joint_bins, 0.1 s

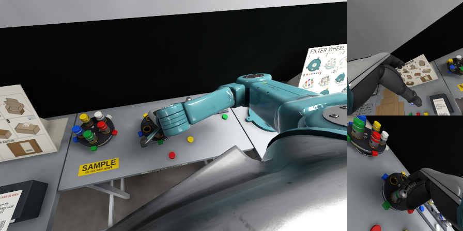R joints 57 40 -82 135 20 -99 90, 373 -128 120, 0 0 -100, 100 -8 0, 28, tips 14 25 124, 25 67 126, 7 68 126. L joints 108 58 -49 97 80 -112 33, 446 352 528, 0 0 -100, -100 0 0, 96, tips 15 12 123, 21 -106 124, 4 -106 125. Torso joints 392. Base. Head -31 54. Camera 105 -37 589, 50 -31 -81, -52 -85 0

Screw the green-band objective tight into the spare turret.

134 144 125 126 142 171 88 85 128 127 128 128 129 127 128 128 128 128 128 128 128 128 128 128 255 128 128 128 128 128 128 128 128 128 128 128 128 128 128 128
